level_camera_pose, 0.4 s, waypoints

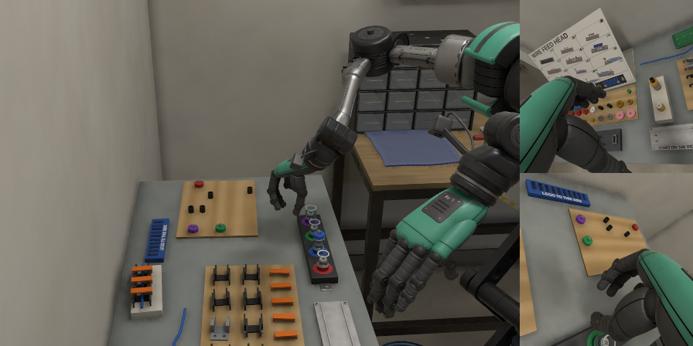R 58 714 1200, 0 100 0, -76 0 65, 28, tips 15 25 124, 24 68 125, 6 68 125, -10 40 66, -22 39 59. L 195 505 655, 0 100 0, 90 0 44, 96, tips 15 12 123, 21 -106 124, 4 -106 125, -13 -107 122, -28 -104 102. Base. Camera 827, 0 47 89, 100 0 0
R515678550500600500424500565028t500500500i500500500m500500500r500500500l500500500 L549626414500600500590500544096t500500500i500500500m500500500r500500500l500500500 B500500500

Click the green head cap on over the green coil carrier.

R482684565499600500424500565029t500501500i500499500
